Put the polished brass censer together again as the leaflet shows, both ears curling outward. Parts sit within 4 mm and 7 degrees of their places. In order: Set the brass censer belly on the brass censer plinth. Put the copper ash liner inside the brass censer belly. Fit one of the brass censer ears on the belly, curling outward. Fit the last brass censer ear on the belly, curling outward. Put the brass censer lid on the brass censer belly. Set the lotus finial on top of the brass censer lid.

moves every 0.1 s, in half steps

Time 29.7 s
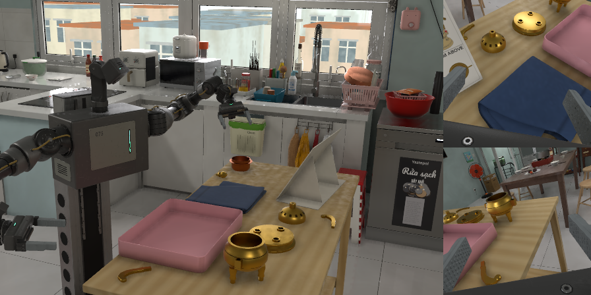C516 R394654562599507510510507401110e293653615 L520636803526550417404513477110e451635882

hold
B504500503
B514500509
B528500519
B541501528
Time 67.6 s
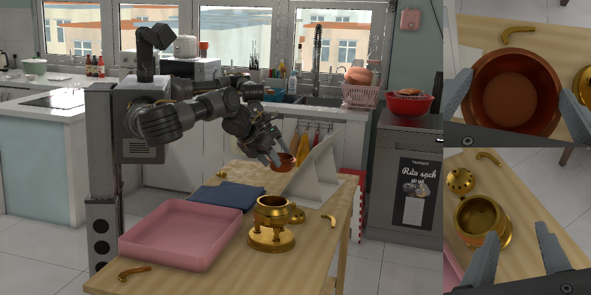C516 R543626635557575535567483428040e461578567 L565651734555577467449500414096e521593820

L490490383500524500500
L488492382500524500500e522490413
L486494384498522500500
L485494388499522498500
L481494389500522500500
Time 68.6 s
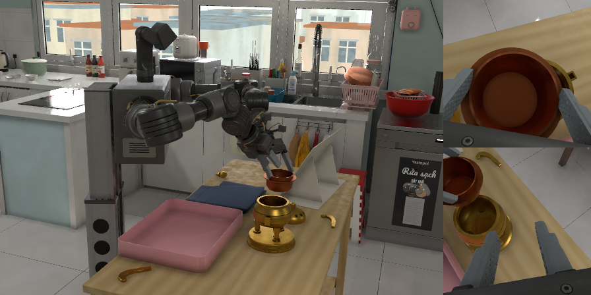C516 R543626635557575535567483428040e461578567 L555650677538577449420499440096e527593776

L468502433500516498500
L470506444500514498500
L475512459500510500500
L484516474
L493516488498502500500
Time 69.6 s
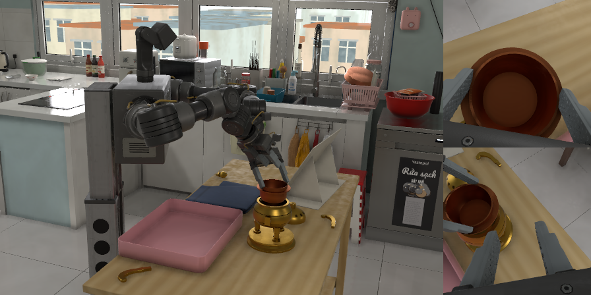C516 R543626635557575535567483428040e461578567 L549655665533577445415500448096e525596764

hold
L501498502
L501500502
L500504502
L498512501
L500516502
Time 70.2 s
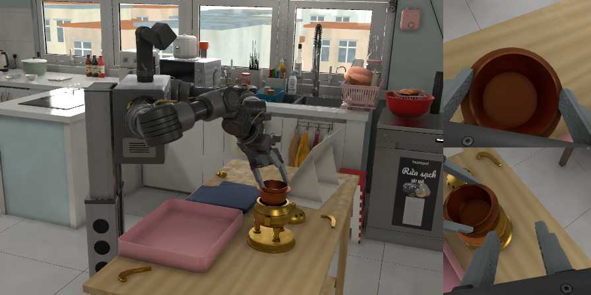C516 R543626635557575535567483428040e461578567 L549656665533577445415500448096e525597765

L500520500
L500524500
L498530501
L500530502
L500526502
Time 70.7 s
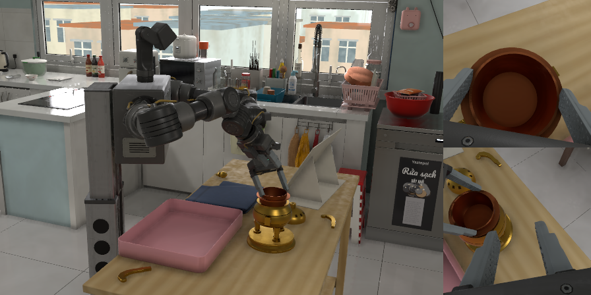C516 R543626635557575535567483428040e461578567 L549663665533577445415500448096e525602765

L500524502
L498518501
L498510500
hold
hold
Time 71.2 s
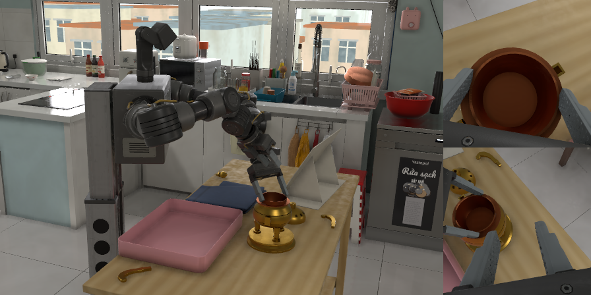C516 R543626635557575535567483428040e461578567 L549667665533577445415500448096e525605765

L500500502500500500514
hold
hold
L500500500
L500498500
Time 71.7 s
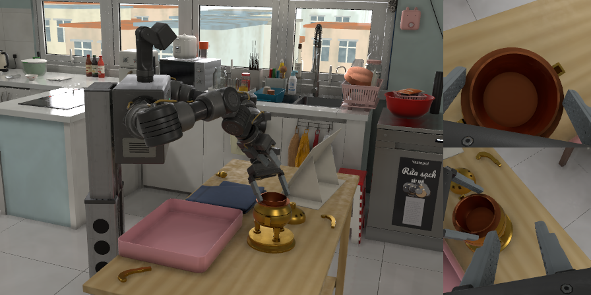C516 R543626635557575535567483428040e461578567 L549667665533577445415500448110e525605765

L500488500
L500472500
L497452503
L496436507
L493436511
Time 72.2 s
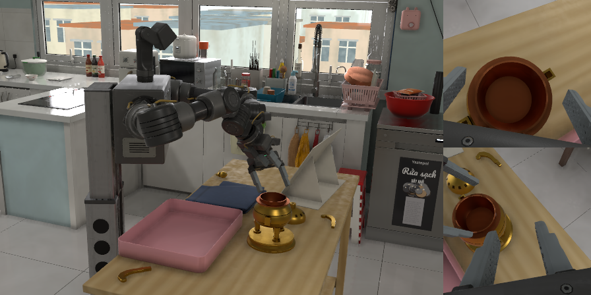C516 R543626635557575535567483428040e461578567 L549657666534576445415500448110e525599765

L493446511
L496470507
hold
hold
L500500500
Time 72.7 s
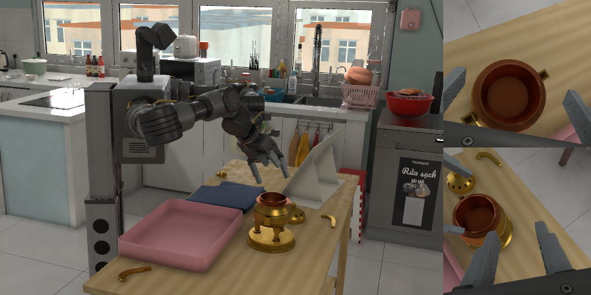C516 R543626635557575535567483428040e461578567 L548651667533577445415500448110e525594767

hold
B500500494
B500500484
B500500472
R497500497 B500500461
L497500495 B500500450
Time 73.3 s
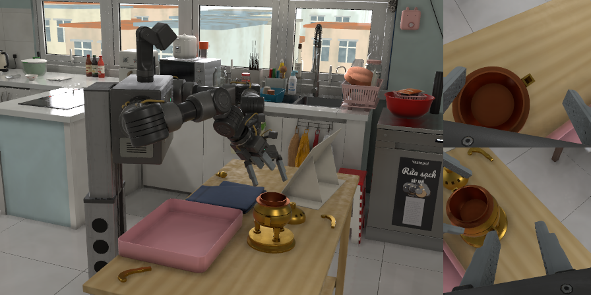C516 R537626626559575531561483423040e450578564 L544651658529577443411500454110e528594759

R497498497 B500500440
B500500434
L498498500 B500500429
R498500500 B500500423
B500500421
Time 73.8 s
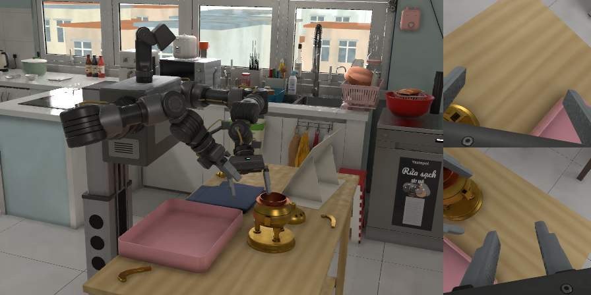C516 R509626599565575515540483410040e409579561 L524651628514577437403500478110e534594729

R498500500500502500500 B500500421
R500498502 B500500422
B500500424
L500500502500502500500 B500500429
B500500435
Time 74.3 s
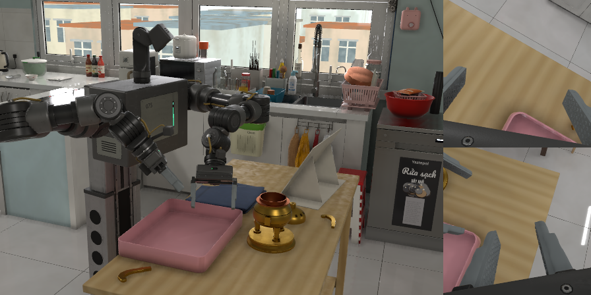C516 R470626578567575495512483402040e364579569 L493651601496577436400500507110e532594696

L501500502500500500500 B500500442
B500500451
R503500503 B500500462
L504498501 B500500473
B500500484
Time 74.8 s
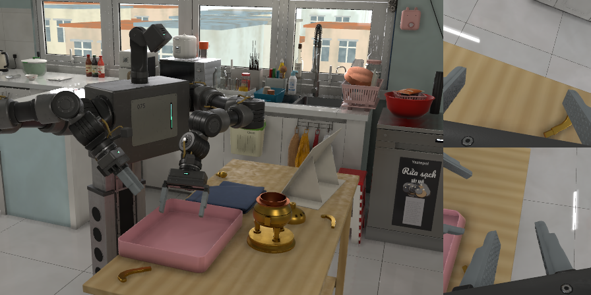C516 R446626571565574484496483402040e340578580 L472651590485577438403500523110e526594677

R506500501498498500500 L506500501
L503500503
R502500500500500500500
R500498500
hold
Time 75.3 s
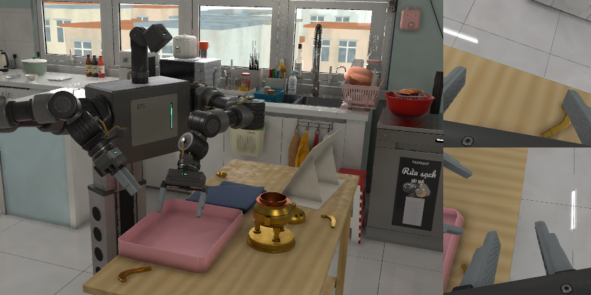C516 R445626571565574484495483402040e338578581 L471651590484577438403500524110e526594676

hold
L500500500
hold
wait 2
L516498504500500500460
L534498506502500500460
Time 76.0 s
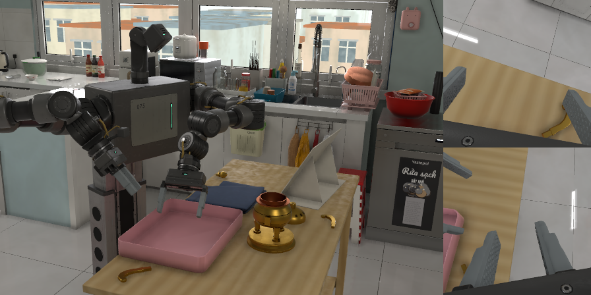C516 R445626571565574484495483402040e338578581 L472651590484577438403500524110e527594677

L563498513504500499460
L586498520505500497460
L598498529504502499460
L604498537506502499467
L603500544506500499500
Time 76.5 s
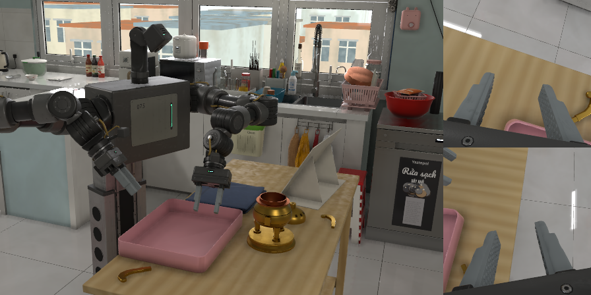C516 R445626571565574484495483402040e338578581 L493651596485579441403500525044e539593687

L602502548507500497500
L599504552507500497500
L596504555507500497500
L598506558507500497500
L595508559506502499500
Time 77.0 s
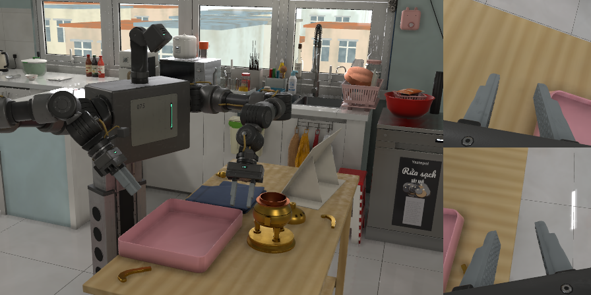C516 R445626571565574484495483402040e338578581 L519652610486583446403500525040e553592703

L595510561506502499500
L594512563507500497500
L592512562507500497500
L590512564507500497500
L589516566507500497500
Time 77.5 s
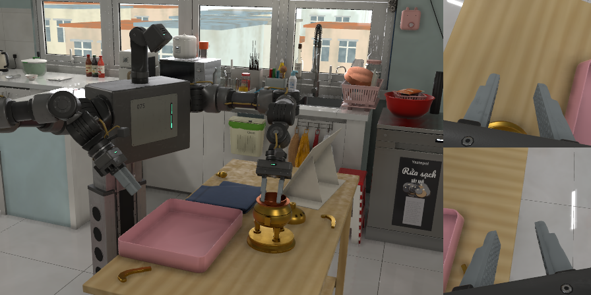C516 R445626571565574484495483402040e338578581 L543655626487586451403500526040e563592721

L591518568506502499500
L587520567506502499500
L587520567507500497500
L587522569507500497500
L584524571507500497500e508494545
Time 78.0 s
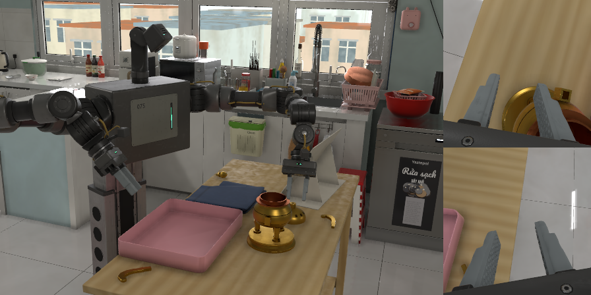C516 R445626571565574484495483402040e338578581 L567660644488589456404500527040e567593736

L582528570507500497500
L582530572507500497500
L580534572506500499500
L575538573506500499500
L575544575507500497500
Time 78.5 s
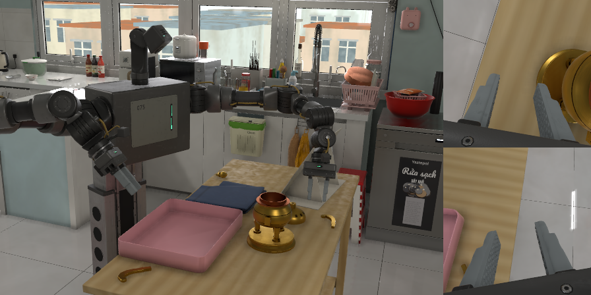C516 R445626571565574484495482402040e338579581 L587668663489591461404500527040e569594745

L569546574507502497500
L567552575507500497500
L563554574507500497500
L556558570507500497500
L547560564505500497500
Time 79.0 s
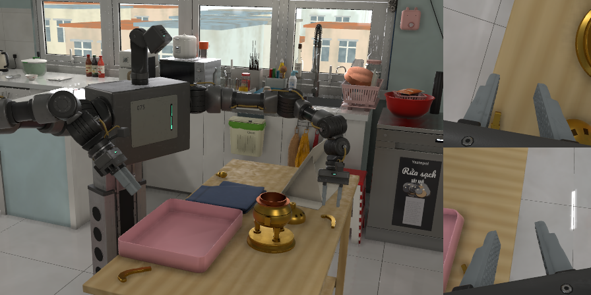C516 R445626571565574484495482402040e338579581 L604682682490593466404500528040e569599749

L536560558505500497500
L527558551504500499500
L519550541504500499500
L515546534504500499500
L509534525
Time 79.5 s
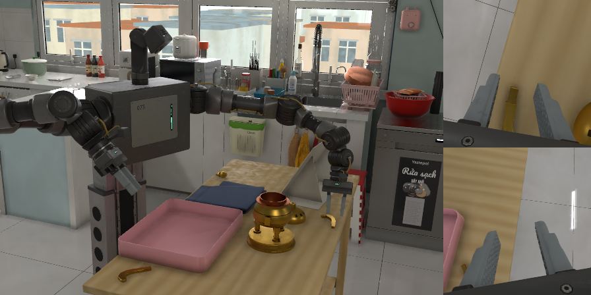C516 R445626571565574484495483402040e338579581 L611696695491595470404500528040e569606749

L507522516
L503510507500500498500
hold
hold
hold
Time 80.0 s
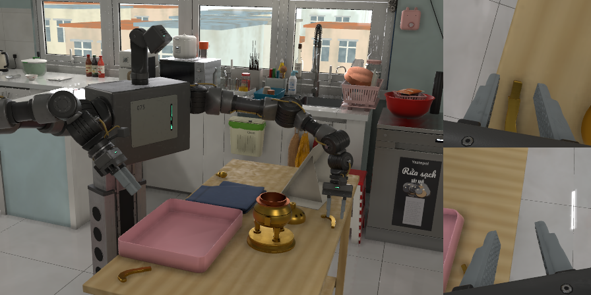C516 R445626571565574484495483402040e338579581 L612699697492595470404500528040e569608750

L499508504
L499518506
L498528510502502500500
L498534510
L498534508
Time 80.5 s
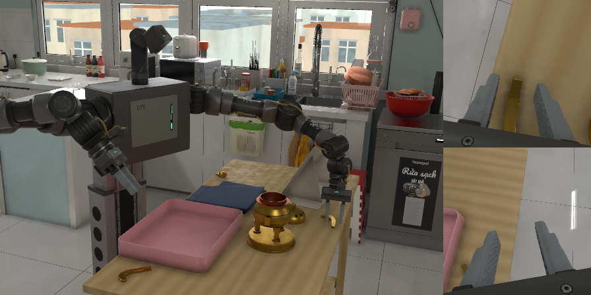C516 R445626571565574484495483402040e338579581 L611705699491595471404500529040e568611749

L501526506
L501518504
L501510502
hold
hold
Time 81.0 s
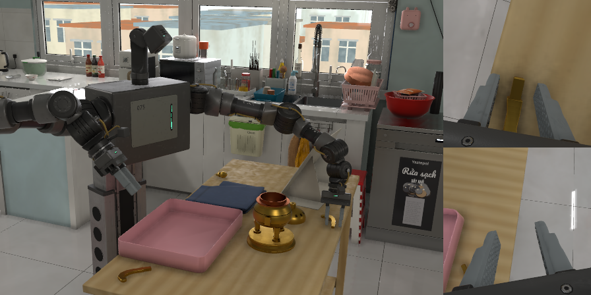C516 R445626571565574484495483402040e338579581 L612709699491595471404500529040e568614748

L500500500500500500460
hold
hold
hold
hold
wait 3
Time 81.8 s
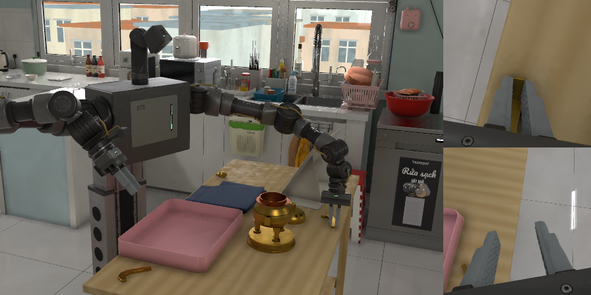C516 R445626571565574484495483402040e338579581 L612709699491595471404500529012e568614748

L500492500
L500484500
L498468501500498500500
L493456503500496502500
L479442510503492507500
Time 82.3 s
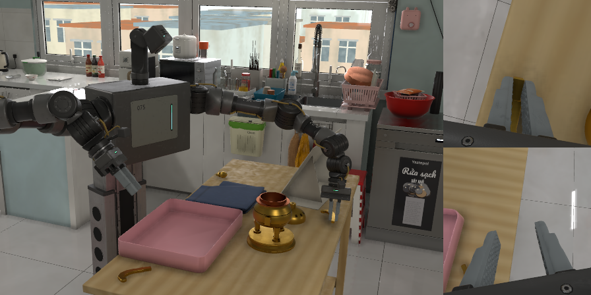C516 R445626571565574484495483402040e339579581 L611702700491595471404499527011e569610751

L461436516506484512500
L442432519507476516500
L428432520508472520500
L418432516509470523500
L414432509511468523500
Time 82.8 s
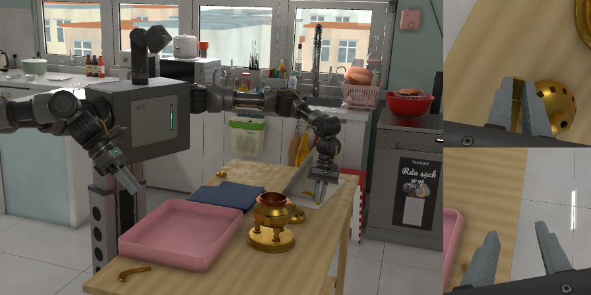C516 R445626571565574484495483402040e338579581 L594685704483595474402483503011e569601767

L410436500511468523500e498472534
L408440491509468525500
L406444482509468525500
L407448476509468523500e500484510
L407450466509468523500e500476498
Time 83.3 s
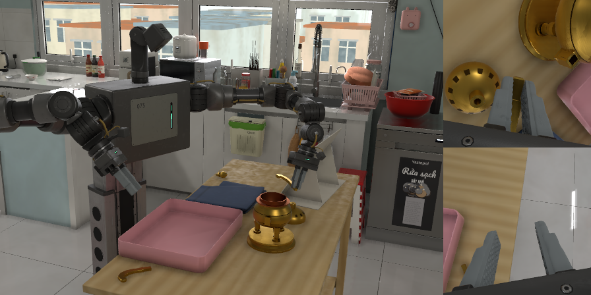C516 R445626571565574484495483402040e338578581 L570670700472593474410466473011e568596774

L409454460511468525500e503480486
L410460453511468525500
R502500499 L412464445509468523500
R517500498499498498500 L414466437509468523500
R536504496497494493500 L417470432509468525500
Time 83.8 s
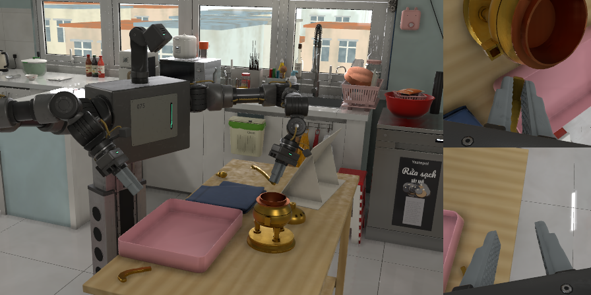C516 R447626571566573484496482402040e339578581 L548660686462588472430453446011e569593768

R565510495495490487500 L423474425509468525500
R591514497494486482500 L429476418509468525500
R607516506492482480500 L436480413509468523500
R613516518493482478500e573498470 L441484410509468523500
R612518532491482475500e579504471 L447486408509468523500
